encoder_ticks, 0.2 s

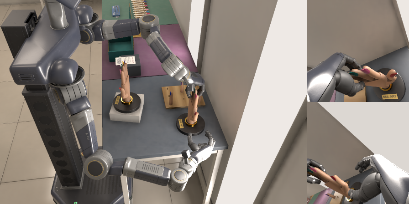R joints 56 43 -57 53 125 -68 -9, 578 -234 119, -3 100 -6, 100 3 0, 55, tips 15 12 124, 24 82 126, 6 82 125, -10 41 66, -21 39 60. L joints -11 96 -94 60 58 -96 88, 572 -62 194, -1 12 -99, -93 -38 -4, 23, tips 14 -28 124, 25 -64 125, 6 -67 125, -11 -42 57, -22 -41 52. Torso joints 551. Base. Camera 370 -1003 1046, 2 73 -69, 100 -2 0
2690,2537,1403,2655,3472,1269,1940,55,15,12,124,24,82,126,6,82,125,-10,41,66,-21,39,60,1925,3140,978,2726,2709,950,3050,23,14,-28,124,25,-64,125,6,-67,125,-11,-42,57,-22,-41,52,551,0,0,2048

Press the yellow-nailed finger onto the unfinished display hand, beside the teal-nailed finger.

2690,2537,1403,2655,3472,1269,1940,55,15,12,124,25,82,126,6,82,125,-10,41,65,-21,39,59,1925,3140,978,2725,2709,950,3050,36,15,-22,124,24,-74,125,6,-72,125,-11,-41,61,-21,-39,57,551,0,0,2048
